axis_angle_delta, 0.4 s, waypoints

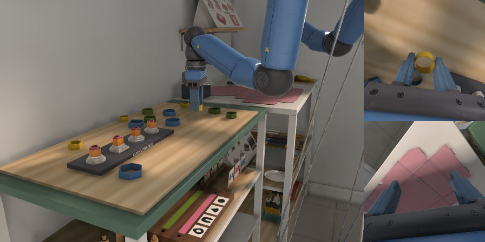R 591 -277 152, 0 0 -100, 0 100 0, 94. L 412 278 88, 0 -1 -100, -71 70 -1, 37. Base. Camera -490 789 335, 86 -43 -28, -45 -89 -2

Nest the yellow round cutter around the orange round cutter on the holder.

right position: 0.0 0.0 0.0
left position: -5.6 14.5 0.0; rotation: 0.06 0.06 1.00 5.5; gripper: 3.2
base: 0.0 0.0 0.0
